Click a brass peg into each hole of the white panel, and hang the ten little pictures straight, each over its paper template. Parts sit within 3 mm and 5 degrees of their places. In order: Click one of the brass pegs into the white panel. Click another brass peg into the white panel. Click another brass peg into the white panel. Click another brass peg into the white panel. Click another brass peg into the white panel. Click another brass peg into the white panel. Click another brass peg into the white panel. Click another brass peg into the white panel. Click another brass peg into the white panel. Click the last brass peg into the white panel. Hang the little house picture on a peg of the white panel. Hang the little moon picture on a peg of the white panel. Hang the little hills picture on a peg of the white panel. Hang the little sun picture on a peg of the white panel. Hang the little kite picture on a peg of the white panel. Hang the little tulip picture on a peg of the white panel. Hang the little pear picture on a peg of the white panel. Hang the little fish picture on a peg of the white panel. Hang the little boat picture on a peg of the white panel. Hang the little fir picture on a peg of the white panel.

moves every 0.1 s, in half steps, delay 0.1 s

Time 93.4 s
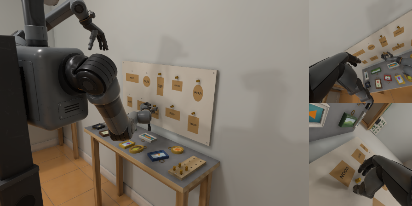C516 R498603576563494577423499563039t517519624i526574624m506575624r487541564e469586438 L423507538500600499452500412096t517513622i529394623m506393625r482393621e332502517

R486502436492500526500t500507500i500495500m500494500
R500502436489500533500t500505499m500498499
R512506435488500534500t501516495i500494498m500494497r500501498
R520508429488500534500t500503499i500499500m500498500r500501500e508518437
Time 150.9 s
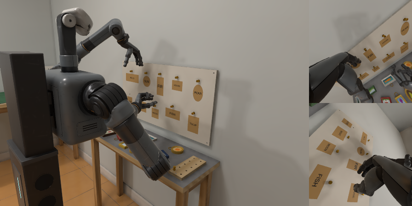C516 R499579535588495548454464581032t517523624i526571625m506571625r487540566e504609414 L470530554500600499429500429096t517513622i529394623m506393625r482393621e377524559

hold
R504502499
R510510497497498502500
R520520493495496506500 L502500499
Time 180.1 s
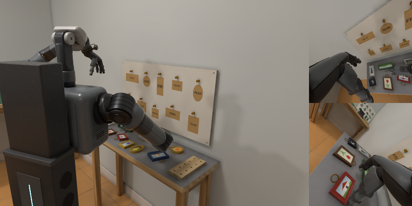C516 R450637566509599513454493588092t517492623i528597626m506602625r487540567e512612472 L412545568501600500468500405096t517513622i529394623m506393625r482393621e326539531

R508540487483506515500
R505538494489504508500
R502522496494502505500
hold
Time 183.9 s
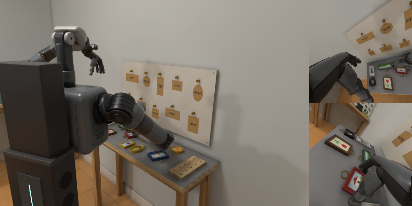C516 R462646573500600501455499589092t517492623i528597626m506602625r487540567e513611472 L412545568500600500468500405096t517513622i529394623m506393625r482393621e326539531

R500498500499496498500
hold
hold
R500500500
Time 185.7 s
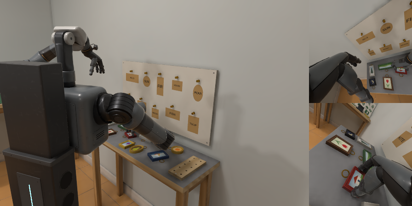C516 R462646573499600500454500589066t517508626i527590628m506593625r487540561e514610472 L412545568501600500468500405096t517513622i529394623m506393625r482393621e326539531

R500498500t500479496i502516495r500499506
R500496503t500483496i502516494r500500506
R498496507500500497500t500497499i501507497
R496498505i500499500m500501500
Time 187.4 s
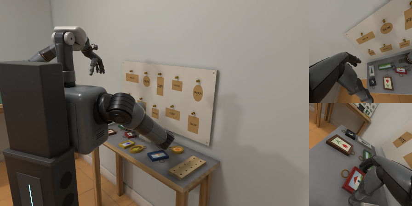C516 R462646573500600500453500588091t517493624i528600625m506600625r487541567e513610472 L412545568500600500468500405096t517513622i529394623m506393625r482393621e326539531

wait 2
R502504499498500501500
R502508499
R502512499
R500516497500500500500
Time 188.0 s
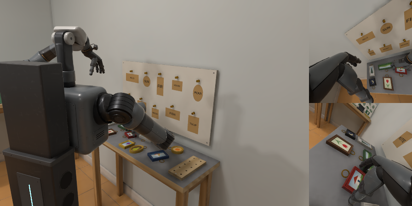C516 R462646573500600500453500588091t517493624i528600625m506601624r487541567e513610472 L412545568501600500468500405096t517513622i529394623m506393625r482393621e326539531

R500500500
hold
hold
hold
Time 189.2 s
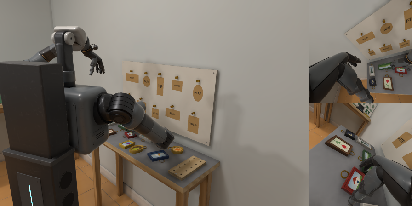C516 R462645574500600500454501589091t517493624i528600625m506600624r487541567e513610473 L412545568500600500468500405096t517513622i529394623m506393625r482393621e326539531

hold
R499482498t500499500i500501500m500502500
R497466500
R500474500i500501500
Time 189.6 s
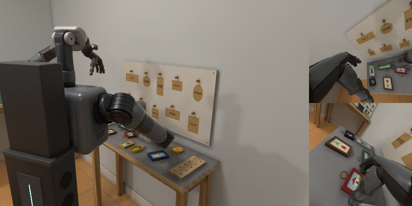C516 R462642574500600500453500588093t517492623i529601625m506601625r487541567e513609474 L412545568500600500468500405096t517513622i529394623m506393625r482393621e326539531

R500494500
R500518500
R500532500
R500524500
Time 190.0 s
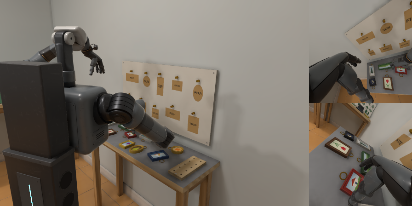C516 R462643574500600500453501589093t517492623i529602625m506602624r487541567e514609474 L412545568500600500468500405096t517513622i529394623m506393625r482393621e326539531

R502510499
hold
hold
hold
R498504501
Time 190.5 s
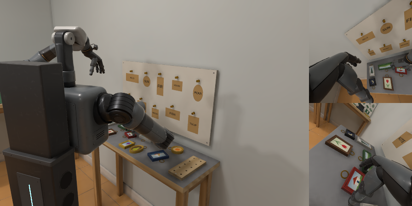C516 R462645574500600500453501589094t517492623i529602625m506602624r487541567e513610473 L412545568500600500468500405096t517513622i529394623m506393625r482393621e326539531

R500508503501498502500
R498512501
R500512500
R500500500
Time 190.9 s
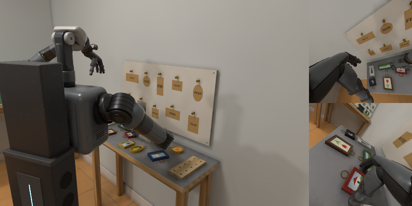C516 R462646574500600501453499588093t517492623i529602625m506602624r487541567e513610473 L412545568501600500468500405096t517513622i529394623m506393625r482393621e326539531

R500498500
hold
hold
hold
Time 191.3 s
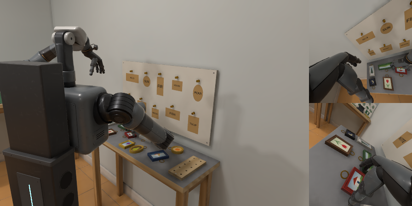C516 R462646574500600500453499588094t517492623i529602625m506602624r487541567e513610473 L412545568500600500468500405096t517513622i529394623m506393625r482393621e326539531

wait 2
R502506499
R500510497
R500514497
R500500500500500500500m500499501
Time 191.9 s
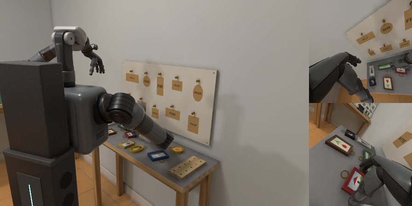C516 R462646574500600501453499588094t517492623i529602625m506603624r487541567e513610473 L412545568501600500468500405096t517513622i529394623m506393625r482393621e326539531

R500500500497500500500
hold
hold
hold
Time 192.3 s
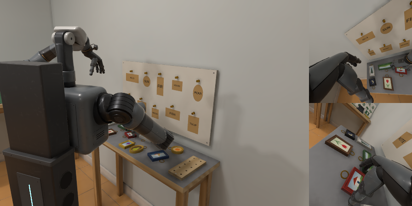C516 R462646574500600501453499588093t517492623i529602625m506602625r487541567e513610473 L412545568500600500468500405096t517513622i529394623m506393625r482393621e326539531

hold
R500498500
R500494500497500500500m500499500
R502494499
R500496497497502500500
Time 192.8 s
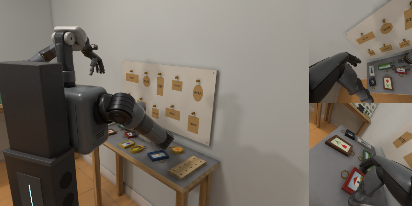C516 R462646574500600500453500588093t517492623i529602625m506602625r487541567e513610473 L412545568500600500468500405096t517513622i529394623m506393625r482393621e326539531

hold
Rm500501500
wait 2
R500502500t500501500i500498500m500498500
R500508500502500499500m500498500
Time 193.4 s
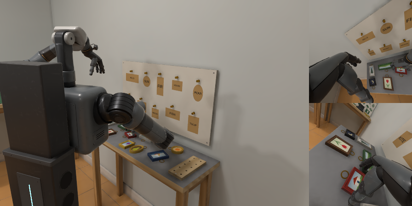C516 R462645574500600499454501589094t517492623i529602625m506602625r487541567e513610474 L412545568500600500468500405096t517513622i529394623m506393625r482393621e326539531

R500512500i500499500
R500500500
hold
hold
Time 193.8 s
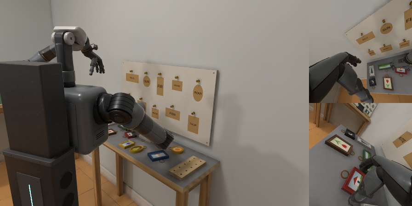C516 R462646574500600500454500589091t517493623i528600625m506600625r487541567e513610473 L412545568501600500468500405096t517513622i529394623m506393625r482393621e326539531

hold
hold
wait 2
R500496500
R500494500501498502500
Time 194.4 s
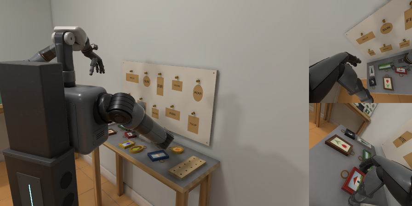C516 R462646574500600500454501589091t517493623i528600625m506600625r487541567e513610473 L412545568500600500468500405096t517513622i529394623m506393625r482393621e326539531

hold
hold
hold
R502502499t500501500i500499500m500499500
R502506496
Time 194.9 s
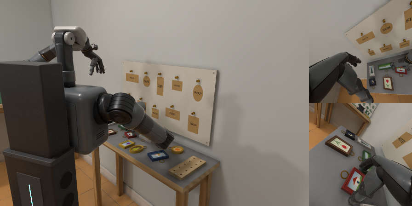C516 R462645574500600500453500588091t517493623i528600625m506600625r487541567e513610473 L412545568500600500468500405096t517513622i529394623m506393625r482393621e326539531

R502510496t500501500i500499500
R502510499502502499500
R502514499
R500500500498500501500
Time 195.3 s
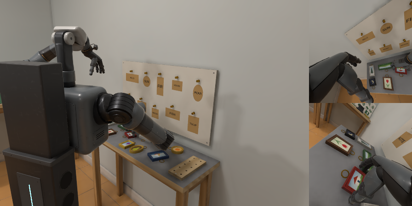C516 R462646573500600502453499588088t517494623i528599625m506600624r487541567e513611472 L412545568501600500468500405096t517513622i529394623m506393625r482393621e326539531

Rm500499500
Rm500499500
hold
hold
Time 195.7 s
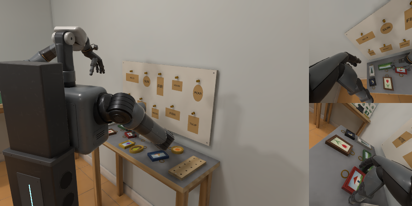C516 R462646574499600501453499588088t517494623i528599625m506599624r487541567e513611472 L412545568500600500468500405096t517513622i529394623m506393625r482393621e326539531

hold
R502496499499500498500
R500492500
R498492501
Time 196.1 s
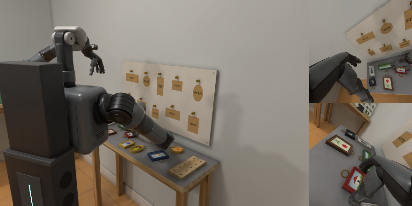C516 R462646573500600500453500588088t517494623i528599625m506599624r487541567e513610472 L412545568500600500468500405096t517513622i529394623m506393625r482393621e326539531

R497496502499500498500
hold
hold
hold
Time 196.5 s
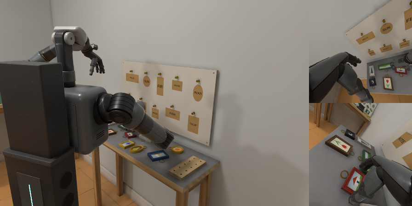C516 R462645574501600500453501588088t517494623i528599625m506599624r487541567e513610473 L412545568500600500468500405096t517513622i529394623m506393625r482393621e326539531

R499482498t500497500i500503500m500503500
R499466498
R500474500
R501494502
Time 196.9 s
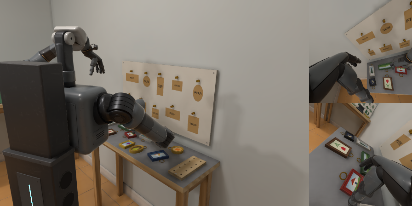C516 R462641574501600500453501588094t517492623i529602625m506601624r487541567e514609474 L412545568500600500468500405096t517513622i529394623m506393625r482393621e326539531

R501516502
R500532500
R502526499
hold
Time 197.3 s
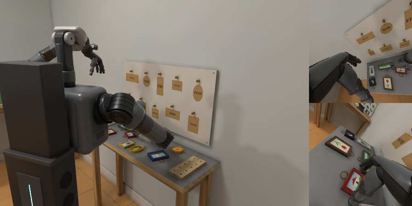C516 R462644574501600500453501588094t517491623i529602625m506602624r487541567e513610474 L412545568500600500468500405096t517513622i529394623m506393625r482393621e326539531

R499500498
hold
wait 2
R500502500
R500506503501500502500
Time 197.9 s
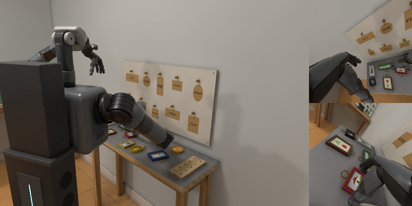C516 R462645573501600500453501588094t517491623i529602625m506602624r487541567e513610473 L412545568500600500468500405096t517513622i529394623m506393625r482393621e326539531

R500510503
R498512501
R500514500
R500500500
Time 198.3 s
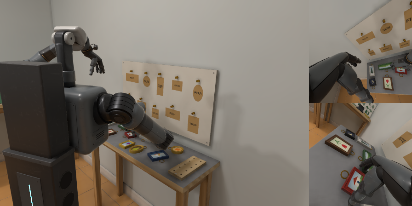C516 R462646574500600501453499588093t517491623i529602625m506601624r487541567e513611473 L412545568500600500468500405096t517513622i529394623m506393625r482393621e326539531

R502498499m500502501
hold
hold
hold
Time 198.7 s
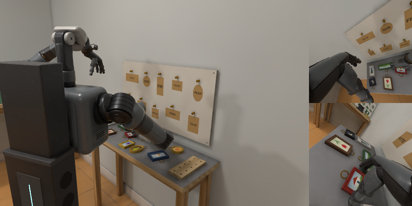C516 R462646574500600501453499588094t517491623i529602625m506602625r487541567e513611473 L412545568500600500468500405096t517513622i529394623m506393625r482393621e326539531

hold
R498498501m500499500
R499494498498500501500
R499494498
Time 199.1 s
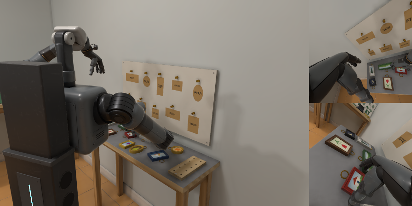C516 R462646574500600500453500588094t517491623i529602625m506602625r487541567e513610473 L412545568500600500468500405096t517513622i529394623m506393625r482393621e326539531

hold
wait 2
R500502500t500503501i500499500
R502506499t500507502i500497501m500497500r500500499
R503510498499500498500t500502501i500499501m500499500r500499500
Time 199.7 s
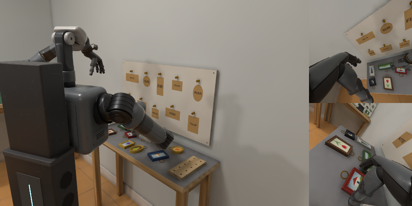C516 R462645574500600500453500588093t517492623i529601625m506602625r487541567e513610473 L412545568500600500468500405096t517513622i529394623m506393625r482393621e326539531

R502512499t500505501i500498501m500498500r500500499
R500500500500500500500t500508502i500495501m500496501r500500497
Rt500515502i500492501m500492501
Rt500514502i500493501r500500497
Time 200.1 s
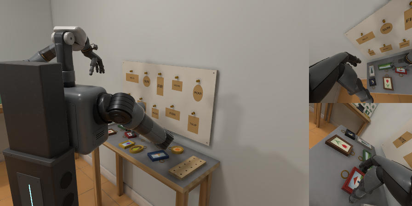C516 R462646574500600500453500588084t517499625i528598626m506600625r487541565e513610473 L412545568501600500468500405096t517513622i529394623m506393625r482393621e326539531

Rt500510500i500496500m500494500r500500497
Rt500506500i500498500m500495500r500500497
Rr500500497
Rt500481497i501508498m500507499r500500502
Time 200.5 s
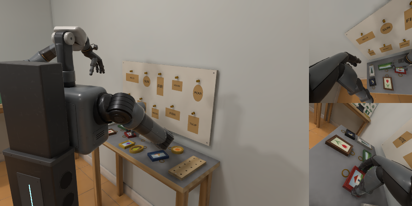C516 R462646574500600500453500588063t517512626i528591627m506592625r487541561e513610473 L412545568500600500468500405096t517513622i529394623m506393625r482393621e326539531

R502498499t500476496i501510498m500510499r500500506
R502494499t500475495
R500494503t500492498m500504500r500500504
R496496508t500501500
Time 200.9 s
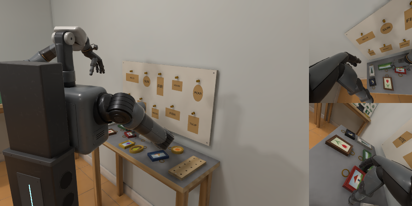C516 R462646574500600500453500588093t517491623i528600625m506601624r487540565e513610473 L412545568500600500468500405096t517513622i529394623m506393625r482393621e326539531

R495500506t500505501m500499500
Rt500503501
hold
R500500500
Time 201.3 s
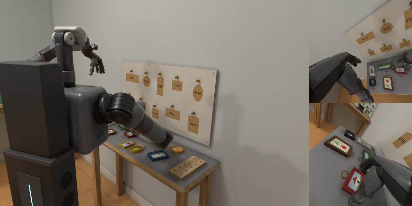C516 R461645575500600500453500588092t517492623i529601625m506601624r487540567e512610474 L412545568501600500468500405096t517513622i529394623m506393625r482393621e326539531

Rt500502500i500498500m500498500
R501504502t500504501
R501508502499498498500t500501500i500499500m500499500
R500510500
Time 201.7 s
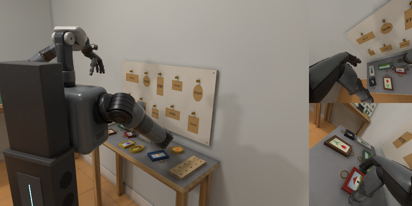C516 R461646575500600500453500588088t517495624i528599625m506599624r487540567e512610474 L412545568500600500468500405096t517513622i529394623m506393625r482393621e326539531

R500512500
R500500500500500500500
Rm500501501
hold
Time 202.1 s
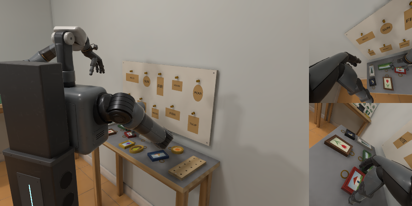C516 R461646575500600500452500588088t517494624i528599625m506599624r487540567e512610474 L412545568501600500468500405096t517513622i529394623m506393625r482393621e326539531

hold
hold
hold
R499496498
R499494498
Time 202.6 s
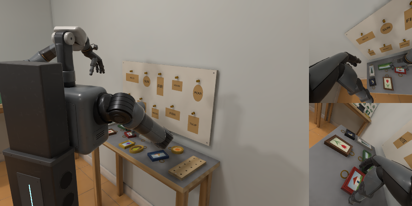C516 R461646575500600500452500588088t517494624i528599625m506599625r487540567e512610474 L412545568500600500468500405096t517513622i529394623m506393625r482393621e326539531

hold
hold
hold
R499480498t500497500i500503500m500503500
R499464498
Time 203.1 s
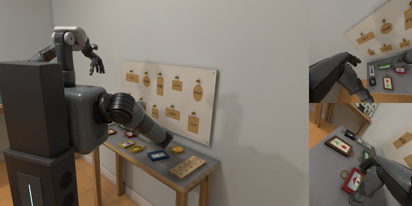C516 R461645575500600500452500588088t517494624i528599625m506599625r487540567e512610475 L412545568500600500468500405096t517513622i529394623m506393625r482393621e326539531

R500472500
R500494500
R500518500
R500534500
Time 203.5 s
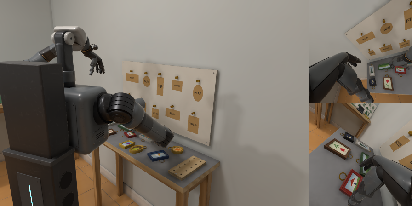C516 R461640575500600500452500588094t517492623i529602625m506602625r487540567e513608475 L412545568501600500468500405096t517513622i529394623m506393625r482393621e326539531

R500524500
R500508500
hold
hold
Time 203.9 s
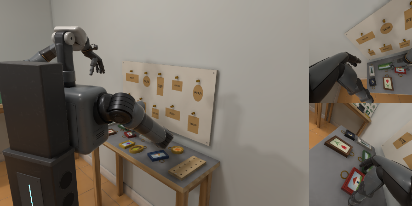C516 R461645575500600500452500588094t517492623i529602625m506602625r487540567e512610474 L412545568500600500468500405096t517513622i529394623m506393625r482393621e326539531

hold
R500504500501502502500
R500510500
R500512500
R500512500
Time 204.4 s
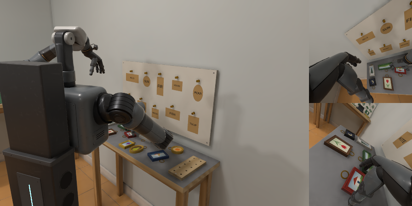C516 R461646575500600501453499588094t517492623i529602625m506602625r487540567e512610474 L412545568500600500468500405096t517513622i529394623m506393625r482393621e326539531

R500500500
hold
hold
hold
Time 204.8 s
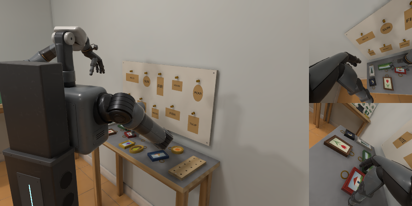C516 R461646575500600501453499588094t517492623i529602625m506602625r487540567e512611474 L412545568500600500468500405096t517513622i529394623m506393625r482393621e326539531

hold
hold
R500496500
R500494500
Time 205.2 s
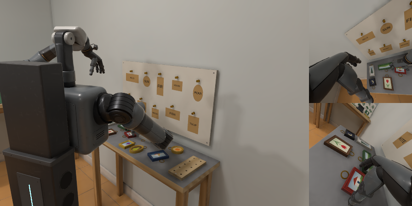C516 R461646575500600500453499588094t517492623i529602625m506602625r487540567e512610474 L412545568500600500468500405096t517513622i529394623m506393625r482393621e326539531

R502494499
R500496497499498498500
hold
R500500500
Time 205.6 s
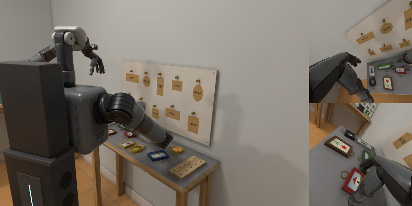C516 R461645575500600500452500588094t517492623i529602625m506602625r487540567e512610474 L412545568500600500468500405096t517513622i529394623m506393625r482393621e326539531

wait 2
Rt500501500i500498500m500498500
R500504500
R502510499501502502500
R502512499
R500500500500500500500
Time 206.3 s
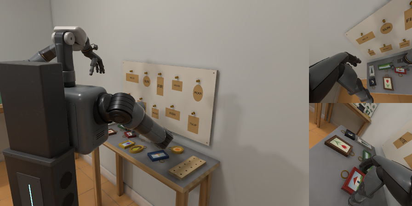C516 R461646575500600500453500588091t517493623i528600625m506601625r487540567e512610474 L412545568500600500468500405096t517513622i529394623m506393625r482393621e326539531

hold
hold
hold
hold
